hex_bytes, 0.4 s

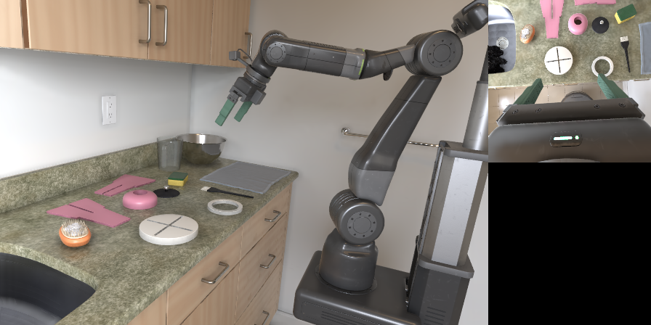R -28 133 999, -46 87 19, 39 1 92, 110. Base. Camera 479, 2 25 97, 100 -8 0

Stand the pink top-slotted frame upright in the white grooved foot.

98099A8888058A77EE000800800800
